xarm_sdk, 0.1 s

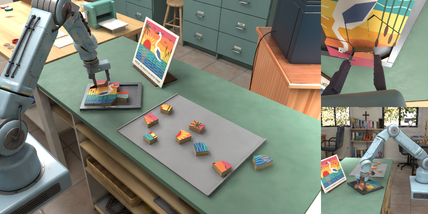R 551 237 49, 8 -4 -100, -91 40 -9, 51. Base. Camera -91 -781 754, 58 56 -59, 69 -73 -1
arm.set_servo_cartesian([550.5, 236.8, 49.4, -174.6, -0.3, -113.5])
arm.set_gripper_position(606)
base.move(0.0, 0.0, 0.0)

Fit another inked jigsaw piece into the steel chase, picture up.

arm.set_servo_cartesian([551.4, 235.6, 43.2, -174.6, -0.3, -113.5])
arm.set_gripper_position(506)
base.move(0.1, 0.1, 0.0)
